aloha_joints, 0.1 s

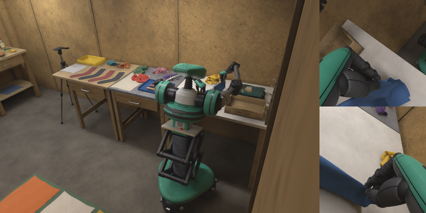R joints 107 21 -76 41 110 -77 -53, 704 -115 122, 1 3 -100, 32 95 3, 0, tips 15 38 125, 22 49 125, 3 48 125, -13 47 121, -28 49 109. L joints 85 37 -56 119 105 -83 -29, 375 -2 124, -1 -2 -100, 32 95 -2, 0, tips 14 -41 125, 21 -53 126, 4 -51 126, -13 -47 121, -28 -49 110. Torso joints 139. Base. Camera -1394 -602 1164, 73 42 -53, 47 -88 -5
[1.490, 0.637, -0.976, 2.072, 1.836, -1.456, -0.503, 0.00, 0.014, -0.041, 0.125, 0.021, -0.053, 0.126, 0.004, -0.051, 0.126, -0.013, -0.047, 0.121, -0.028, -0.049, 0.110, 1.872, 0.373, -1.326, 0.718, 1.927, -1.344, -0.926, 0.00, 0.015, 0.038, 0.125, 0.022, 0.049, 0.125, 0.003, 0.048, 0.125, -0.013, 0.047, 0.121, -0.028, 0.049, 0.109, 0.139, 0.000, 0.000, 0.000]

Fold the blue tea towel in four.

[1.467, 0.604, -1.018, 2.082, 1.776, -1.417, -0.482, 0.00, 0.019, -0.075, 0.109, 0.019, -0.032, 0.117, 0.005, -0.041, 0.120, -0.013, -0.047, 0.121, -0.028, -0.049, 0.110, 1.833, 0.447, -1.326, 0.802, 1.929, -1.322, -0.931, 0.00, 0.019, 0.071, 0.109, 0.019, 0.031, 0.116, 0.005, 0.040, 0.121, -0.013, 0.047, 0.121, -0.027, 0.049, 0.109, 0.139, 0.000, 0.000, 0.000]
